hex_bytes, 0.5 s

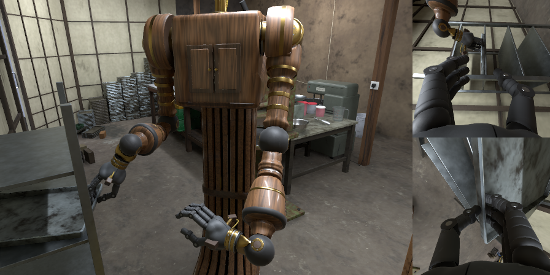R -405 508 842, -57 81 -12, -80 -59 -14, 0, tips 0 -9 144, 23 9 147, 0 8 147, -23 7 146. L -78 502 680, -85 -1 52, -3 100 -4, 46, tips 0 33 145, 23 -31 146, 0 -31 146, -23 -31 146. Camera 1426, -1 33 95, 100 3 0

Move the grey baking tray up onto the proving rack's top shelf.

7D98047E28117DF831FFF8008207E98007E27F78007DF7F58007E77EF800800800800800800A33800800800800800800800800800800800800
